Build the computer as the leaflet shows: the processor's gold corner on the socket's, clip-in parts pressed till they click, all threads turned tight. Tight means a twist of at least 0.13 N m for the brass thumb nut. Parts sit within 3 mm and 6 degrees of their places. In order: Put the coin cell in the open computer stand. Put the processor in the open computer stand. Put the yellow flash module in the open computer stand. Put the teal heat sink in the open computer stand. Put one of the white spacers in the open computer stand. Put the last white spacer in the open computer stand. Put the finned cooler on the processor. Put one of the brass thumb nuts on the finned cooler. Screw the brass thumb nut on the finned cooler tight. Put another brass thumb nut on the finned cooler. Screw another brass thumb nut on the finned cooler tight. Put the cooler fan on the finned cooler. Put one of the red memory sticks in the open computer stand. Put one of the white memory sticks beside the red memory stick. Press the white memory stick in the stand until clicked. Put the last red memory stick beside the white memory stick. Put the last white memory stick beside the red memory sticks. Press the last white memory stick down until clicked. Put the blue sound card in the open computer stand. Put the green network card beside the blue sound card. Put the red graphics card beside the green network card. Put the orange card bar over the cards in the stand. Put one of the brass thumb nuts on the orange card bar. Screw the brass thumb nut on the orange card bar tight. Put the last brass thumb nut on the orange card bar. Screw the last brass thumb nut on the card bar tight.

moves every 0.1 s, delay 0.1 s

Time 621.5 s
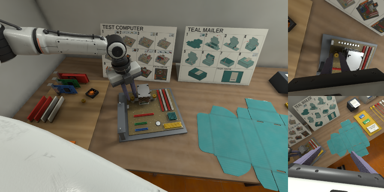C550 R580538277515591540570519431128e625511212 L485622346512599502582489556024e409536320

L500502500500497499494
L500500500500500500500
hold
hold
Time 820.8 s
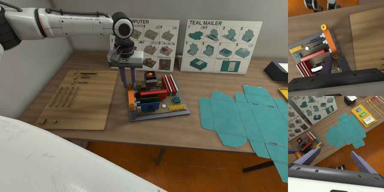C550 R580538277515591540570519431128e625511212 L484606351501600500401501488028e415528322

L500500500500444500500
L501500500500445500500e501496500
L500500500500445500500
L500500500500444500500
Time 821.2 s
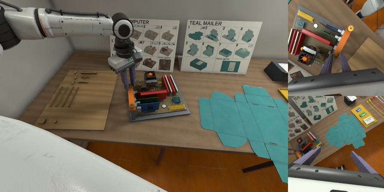C550 R580538277515591540570519431128e625511212 L484606351501600500442501419028e415527322

L500500500500444500500e501498500
L500500501500445500500
L500500501500445501500e504496501
L500500500500445500500
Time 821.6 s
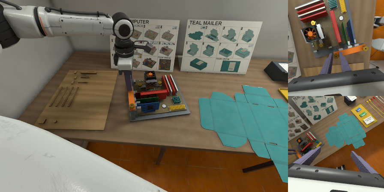C550 R580538277515591540570519431128e625511212 L484606351500600501521501402028e416526322

L500500500500445500500
L499500500500444500500e502496500
L500500500500444500500
L500500500500445500500
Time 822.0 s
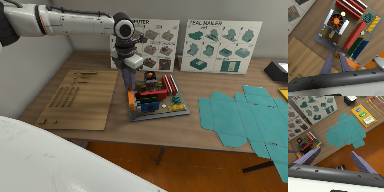C550 R580538277515591540570519431128e625511212 L484606351499600501586501450028e416525322

L500500500500445500500e501497500
L500500500500444500500
L500500500500444500500
L500500500500447500500e499497499
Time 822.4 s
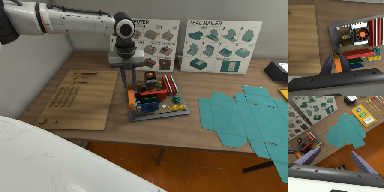C550 R580538277515591540570519431128e625511212 L484606351499600500598501520028e417524322

L500500500500460499500
L500500500500475500494
L499500499500488500500
L500500500
